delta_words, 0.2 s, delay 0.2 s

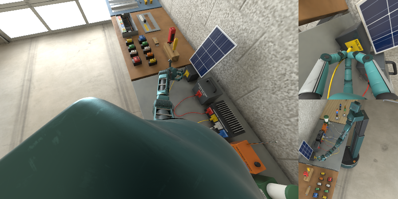R 257 708 560, 84 48 26, 49 -44 -75, 2, tips 0 -11 152, 5 3 151, -9 5 152. Base. Head 41 64. Camera 769, 0 90 44, 100 0 0

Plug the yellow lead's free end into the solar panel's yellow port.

R right 3 down 1 close 2t500503499i499499499m504498498 B500500500
